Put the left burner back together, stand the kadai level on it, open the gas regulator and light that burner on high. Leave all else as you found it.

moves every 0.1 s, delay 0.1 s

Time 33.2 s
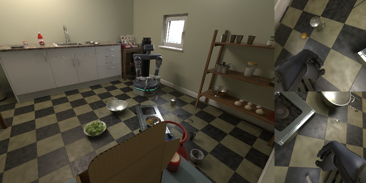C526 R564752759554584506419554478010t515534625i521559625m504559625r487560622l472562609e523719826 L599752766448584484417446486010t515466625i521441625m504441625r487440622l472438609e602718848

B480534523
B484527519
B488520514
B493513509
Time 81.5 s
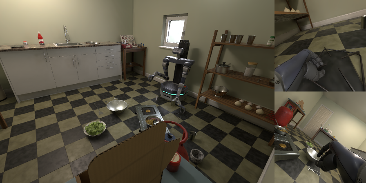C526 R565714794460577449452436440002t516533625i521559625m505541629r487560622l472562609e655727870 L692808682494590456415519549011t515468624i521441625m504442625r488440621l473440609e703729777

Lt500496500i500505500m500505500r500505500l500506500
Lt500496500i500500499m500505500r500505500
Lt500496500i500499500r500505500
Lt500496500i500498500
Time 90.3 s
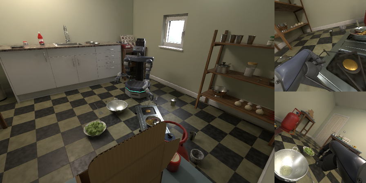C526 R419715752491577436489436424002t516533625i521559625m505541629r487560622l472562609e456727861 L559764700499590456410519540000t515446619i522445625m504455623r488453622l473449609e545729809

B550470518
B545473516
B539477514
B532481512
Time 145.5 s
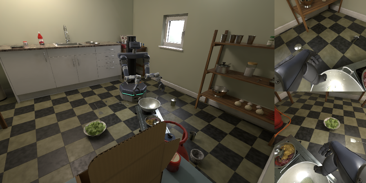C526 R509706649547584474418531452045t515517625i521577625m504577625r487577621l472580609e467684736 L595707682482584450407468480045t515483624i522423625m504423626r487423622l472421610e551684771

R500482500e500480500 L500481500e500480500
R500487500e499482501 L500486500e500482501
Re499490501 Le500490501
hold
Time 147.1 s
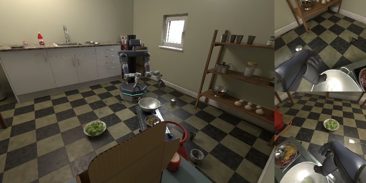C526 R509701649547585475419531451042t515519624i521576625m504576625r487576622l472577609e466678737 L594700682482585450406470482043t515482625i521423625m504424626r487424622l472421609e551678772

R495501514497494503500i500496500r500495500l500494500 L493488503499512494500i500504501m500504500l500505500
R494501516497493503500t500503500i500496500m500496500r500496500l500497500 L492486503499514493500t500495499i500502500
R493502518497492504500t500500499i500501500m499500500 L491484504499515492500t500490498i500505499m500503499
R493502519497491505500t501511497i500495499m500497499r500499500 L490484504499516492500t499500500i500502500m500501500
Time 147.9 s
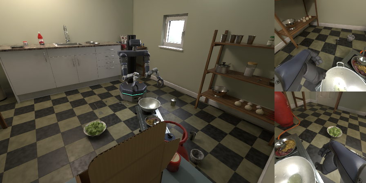C526 R503703665542588477431514429018t516533622i521566624m504568624r487570621l472572609e456691751 L586688685480588456404492527033t515477624i521429626m504429625r487428622l472426609e551684779

R493503521497490505500t499491502m500502501 L491484504499516492500
R492502521497490505500i500507502 L490484504499516492500
R492502520496491505500t499491502m500502501 L490484504499516492500
R493503521496491505500i500501500 L490484504499515492500
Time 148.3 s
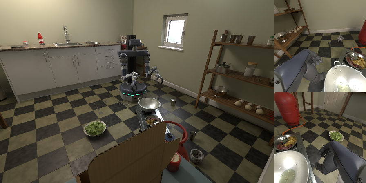C526 R499705674538590478442505419029t515525624i521569626m504569625r487570621l472572609e451696761 L582681687481590460413504550033t515477624i521429626m504429625r487428622l472426609e552685781

R492503521497490505500 L490484504499515492500
R492502521497490505500 L490484504499516492500
R492502521496490505500 L490484504499516492500
R493503521496490504500 L490484504499516493500
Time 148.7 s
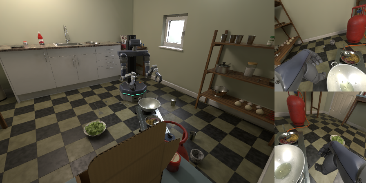C526 R496706684534592479455496411031t515524624i521569626m504570626r487570621l472572609e447699773 L578674689484591463429515569033t515477624i521429626m504429625r487428622l472426609e554686781

R493503521496490504500 L491484504499516493500
R492502520496491505500 L491484504499516492500
R492502521496491505500 L490484504499516492500
R493503521497490505500 L490484505499516492500
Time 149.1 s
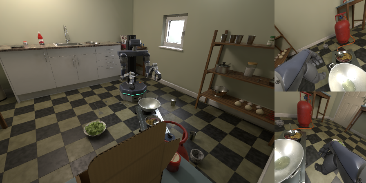C526 R492707693531593478469488406031t515524624i521569626m504570626r487570621l472572609e443700786 L574668691486593465450524584033t515477624i521429626m504429625r487428622l472426609e556685781

R492503521497490505500 L490484505499516492500
R492503521496490505500 L490484504500516492500
R492503521496490505500 L490484504499516492500
R492503521496490505500 L490484504499516492500
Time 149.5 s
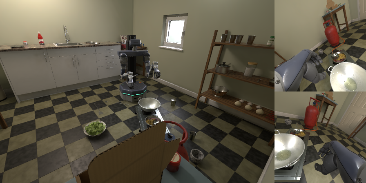C526 R489709702526594477486480403031t515524624i521569626m504570626r487570621l472572609e441699801 L569661692490594467476529593033t515477624i521429626m504429625r487428622l472426609e559682779

R493503521497490504500 L490484504499516492500
R493503521497491504500 L490484504499516492500
R493503521496491505500 L490484504499516493500
R492503521496490505500 L490484505500515493500
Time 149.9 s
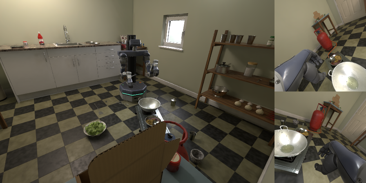C526 R485710711523594476502474403031t515524624i521569626m504570626r487570621l472572609e438694815 L565654694493595468503532595033t515477624i521429626m504429625r487428622l472426609e563678775

R492503521496490505500 L490484505499515492500
R492503521496490505500 L489484504499516492500
R492503521497490505500 L490485504499516492500
R492503521497491505500 L490484505499516492500
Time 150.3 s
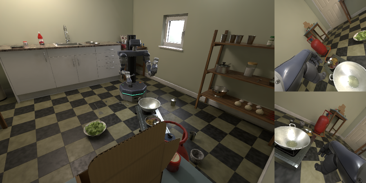C526 R482712721519595474519470406031t515524624i521569626m504570626r487570621l472572609e432687827 L561647696498595468530531590033t515477624i521429626m504429625r487428622l472426609e566673771

R492502521496491504500 L490484505499516492500
R493503521496491504500 L490484504499516492500
R493502518497491504500 L490485504500516493500
R493502516497492504500 L490485504500515493500
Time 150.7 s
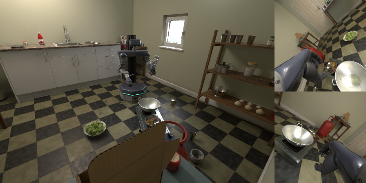C526 R478713729517594471534467412031t515524624i521569626m504570626r487570621l472572609e423678835 L556640698501594467555527579033t515477624i521429626m504429625r487428622l472426609e569666767

R495502514498494504500 L492487504499512494500
R496502512498495503500 L494490503499509495500
R497501507 L497495502500505497500
hold
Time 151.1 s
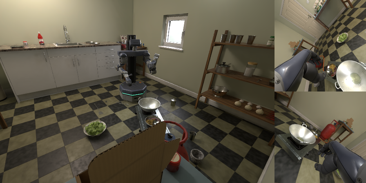C526 R476714734515594469542466416031t515524624i521569626m504570626r487570621l472572609e417672838 L554636699504594466567523571033t515477624i521429626m504429625r487428622l472426609e570662765

hold
hold
hold
hold
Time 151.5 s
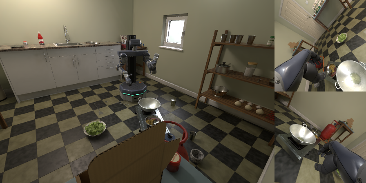C526 R476714734515594469542466416031t515524624i521569626m504570626r487570621l472572609e417672838 L554636699504594466567523571033t515477624i521429626m504429625r487428622l472426609e570662765

hold
hold
hold
hold
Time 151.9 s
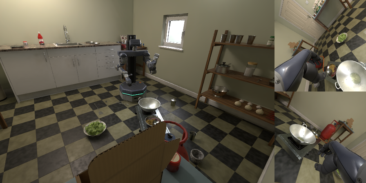C526 R476714734515594469541466416031t515524624i521569626m504570626r487570621l472572609e417672838 L554636699504594466567523571033t515477624i521429626m504429625r487428622l472426609e570662765

hold
hold
hold
hold
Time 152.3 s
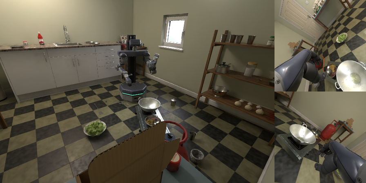C526 R476714734515594469541466416031t515524624i521569626m504570626r487570621l472572609e417672838 L554636699504594466567523571033t515477624i521429626m504429625r487428622l472426609e570662765

hold
B499499501
B495496503
L499499502 B489492505
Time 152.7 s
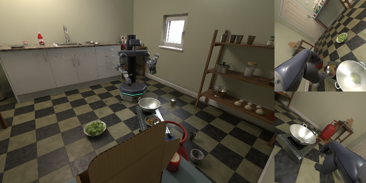C526 R476714734515594470542466416031t515524624i521569626m504570626r487570621l472572609e416672838 L554637699504594466567523571033t515477624i521429626m504429625r487428622l472426609e569662765

B483488507
B477483510
R500500501 B472479513
B467475516
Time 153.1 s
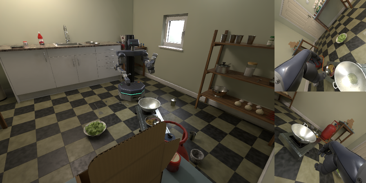C526 R469714740516594470544466417031t515524624i521569626m504570626r487570621l472572609e406672843 L547636708505594466565523573033t515477624i521429626m504429625r487428622l472426609e561662774

B463471518
B459468520
R499499500500499500500 B455465521
B451463522
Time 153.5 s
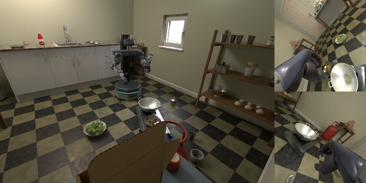C526 R454714751518594471550466420031t515524624i521569626m504570626r487570621l472572609e384672849 L534636723507594467560523577033t515477624i521429626m504429625r487428622l472426609e544662790

B449460524
B447459525
R500500500 B446458526
B445457526
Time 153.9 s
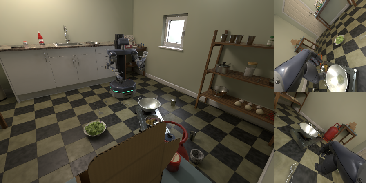C526 R434714764520594473556466424031t515524624i521569626m504570626r487570621l472572609e357672855 L516636742509594467554523581033t515477624i521429626m504429625r487428622l472426609e521662810

B444456527
B445457526
B446458526
B448459525
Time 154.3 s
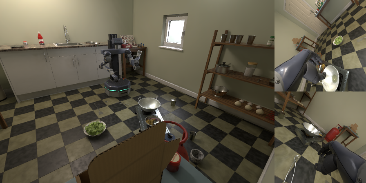C526 R412714775523594474562466429031t515524624i521569626m504570626r487570621l472572609e328672860 L495636760512594468547523585033t515477624i521429626m504429625r487428622l472426609e495662828

B450461524
B453464522
B456467521
B460469519
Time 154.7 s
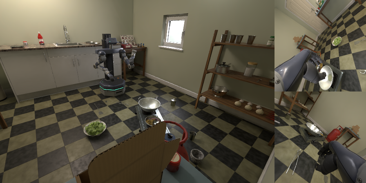C526 R392714783524594476567466434031t515524624i521569626m504570626r487570621l472572609e303672862 L477636775514594469541523588033t515477624i521429626m504429625r487428622l472426609e471662842

B464472517
B469476514
B474481512
B480485510
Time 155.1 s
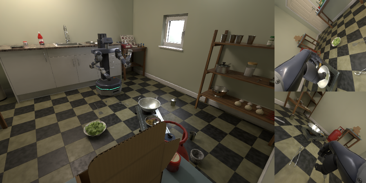C526 R379714788526594477570466437031t515524624i521569626m504570626r487570621l472572609e286672863 L463636783516594470537523590033t515477624i521429626m504429625r487428622l472426609e455662850

B485489507
B491493504
hold
B500496500
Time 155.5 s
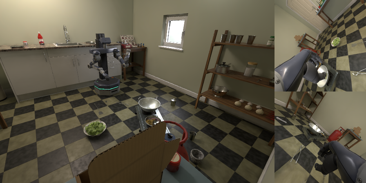C526 R375714789526594478571466438031t515524624i521569626m504570626r487570621l472572609e280672863 L459636786516594470536523591033t515477624i521429626m504429625r487428622l472426609e450662853

B501490500
R499500500 B501482500
B502475500
B502468500
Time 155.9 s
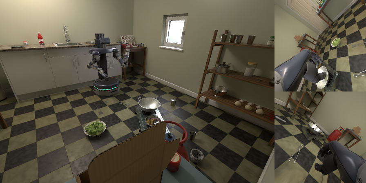C526 R370714784526594477571466438031t515524624i521569626m504570626r487570621l472572609e275672857 L455636781516594470536523591033t515477624i521429626m504429625r487428622l472426609e445662847

B503462500
B503456500
B503451500
B504446500
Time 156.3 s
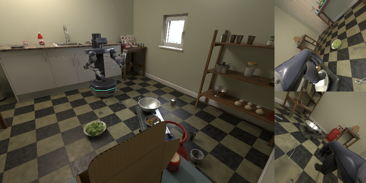C526 R357714770526594477571466438031t515524624i521569626m504570626r487570621l472572609e262672843 L442636766516594470536523591033t515477624i521429626m504429625r487428622l472426609e432662833

B504442500
B504438500
B504435499
B505432499
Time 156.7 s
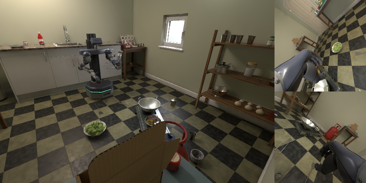C526 R338714750526594477571466438031t515524624i521569626m504570626r487570621l472572609e244672823 L423636746516594470536523591033t515477624i521429626m504429625r487428622l472426609e413662813

B505431500
B505430500
B505430500
B505430500
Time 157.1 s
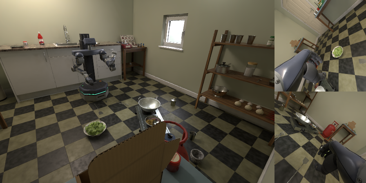C526 R317714727526594478571466438031t515524624i521569626m504570626r487570621l472572609e223672800 L402636723516594470536523591033t515477624i521429626m504429625r487428622l472426609e392662790

B505431500
B505433500
B504435500
B504439500
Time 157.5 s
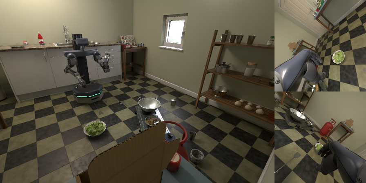C526 R297714705526594478571466438031t515524624i521569626m504570626r487570621l472572609e202672778 L381636701516594470536523591033t515477624i521429626m504429625r487428622l472426609e372662768

B504443500
B504447500
B503452500
B503458499
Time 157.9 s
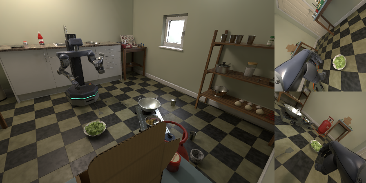C526 R280714687526594478571466438031t515524624i521569626m504570626r487570621l472572609e186672761 L365636683516594470536522591033t515477624i521429626m504429625r487428622l472426609e356662750

B502464499
B502471500
B502477501
B501484500
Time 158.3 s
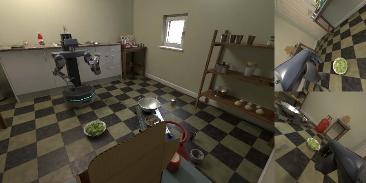C526 R271714677526594478571466438031t515524624i521569626m504570626r487570621l472572609e177672751 L356636673516594470536523591033t515477624i521429626m504429625r487428622l472426609e346662740

B500491500
hold
hold
hold
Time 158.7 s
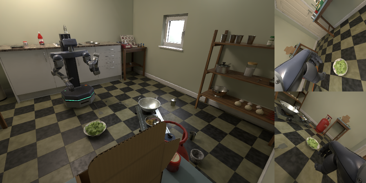C526 R270714676526594478571466438031t515524624i521569626m504570626r487570621l472572609e175672749 L354636672516594470536523591033t515477624i521429626m504429625r487428622l472426609e345662739

hold
hold
hold
hold
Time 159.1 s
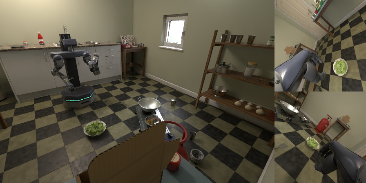C526 R270714676526594477571466438031t515524624i521569626m504570626r487570621l472572609e175672749 L354636672516594470536523591033t515477624i521429626m504429625r487428622l472426609e345662739

hold
hold
hold
hold
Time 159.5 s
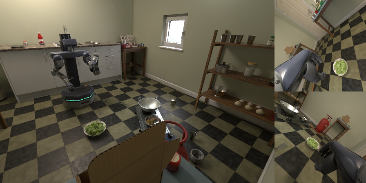C526 R270714676526594477571466438031t515524624i521569626m504570626r487570621l472572609e175672749 L354636672516594470536523591033t515477624i521429626m504429625r487428622l472426609e345662739

hold
hold
hold
B503498500
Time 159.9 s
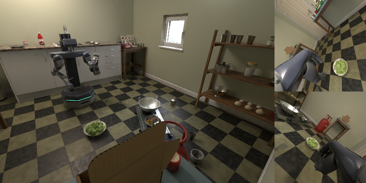C526 R270714676526594477571466438031t515524624i521569626m504570626r487570621l472572609e175672749 L354636672516594470536523591033t515477624i521429626m504429625r487428622l472426609e345662739

B507495500
B511491499
B514488499
B517486499
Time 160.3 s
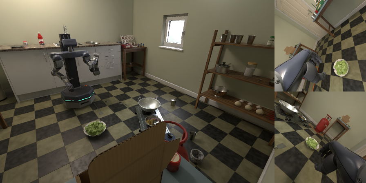C526 R270714670526594477570466438031t515524624i521569626m504570626r487570621l472572609e176672744 L355636666516594470536523590033t515477624i521429626m504429625r487428622l472426609e345662733

B521484499
B524481499
B527478498
B531475498
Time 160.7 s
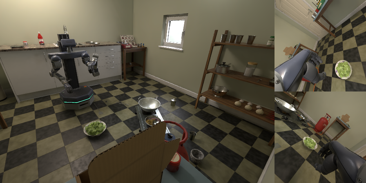C526 R271714657525594477570466437031t515524624i521569626m504570626r487570621l472572609e177672731 L355636652516594470536523590033t515477624i521429626m504429625r487428622l472426609e346662719

B534473498
B536471498
B539469498
B542466498
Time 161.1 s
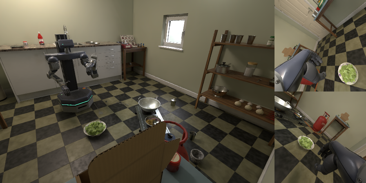C526 R271714636525594477570466437031t515524624i521569626m504570626r487570621l472572609e178672711 L356636631516594470537523590033t515477624i521429626m504429625r487428622l472426609e347662698

B544464497
B546463497
B549461497
B551459497
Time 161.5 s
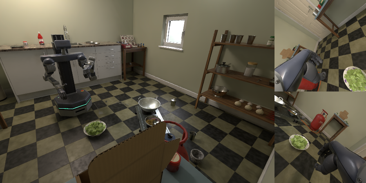C526 R272714609525594477569466436031t515524624i521569626m504570626r487570621l472572609e179672685 L357636604515594470538523590033t515477624i521429626m504429625r487428622l472426609e349662671

B552458497
B553458497
B555457497
B556455497
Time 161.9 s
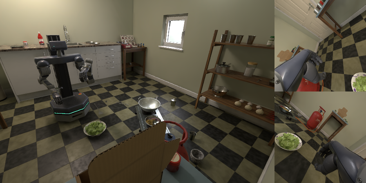C526 R273714579525594477569466436031t515524624i521569626m504570626r487570621l472572609e181672655 L358636573515594470539523589033t515477624i521429626m504429625r487428622l472426609e350662640

B556454497
B557454497
B557454497
B557454497
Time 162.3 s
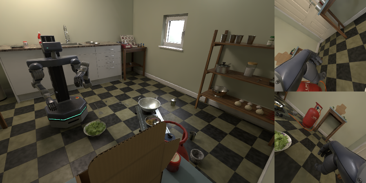C526 R274714546525594477568466435031t515524624i521569626m504570626r487570621l472572609e182672623 L358636539515594470539523589033t515477624i521429626m504429625r487428622l472426609e351662606

B557454496
B557455496
B556455497
B556455497
